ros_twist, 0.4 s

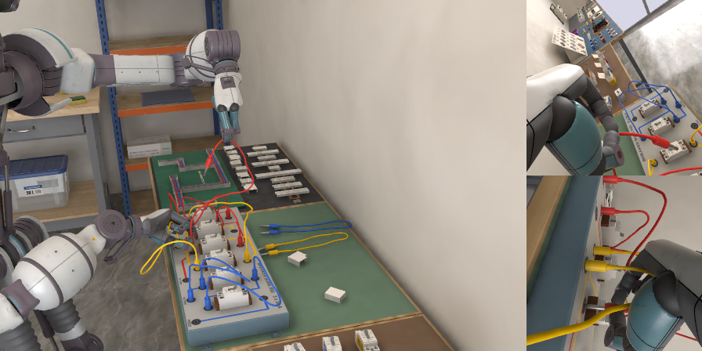R 462 120 89, 87 20 -45, -12 97 19, 0, tips 22 43 133, 28 69 135, 9 56 79. L 569 135 377, 1 -3 -100, -47 88 -3, 0, tips 24 -48 134, 28 -65 136, 9 -56 79. Base. Camera 1005 -1167 843, -24 89 -38, 97 24 -4

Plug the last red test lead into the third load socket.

right_twist: {linear: {x: 0.005, y: 0.005, z: 0.022}, angular: {x: -0.01, y: 0.01, z: 0.00}}
right_gripper: {position: 0.000}
right_thumb: {thumb_x: 0.000, thumb_y: 0.000, thumb_z: 0.000}
right_index: {index_x: 0.000, index_y: 0.000, index_z: 0.000}
right_middle: {middle_x: 0.000, middle_y: 0.000, middle_z: 0.000}
left_twist: {linear: {x: 0.000, y: 0.000, z: 0.000}, angular: {x: 0.00, y: 0.00, z: 0.00}}
left_gripper: {position: 0.000}
left_thumb: {thumb_x: 0.000, thumb_y: 0.000, thumb_z: 0.000}
left_index: {index_x: 0.000, index_y: 0.000, index_z: 0.000}
left_middle: {middle_x: 0.000, middle_y: 0.000, middle_z: 0.000}
cmd_vel: {linear: {x: 0.000, y: 0.000}, angular: {z: 0.000}}
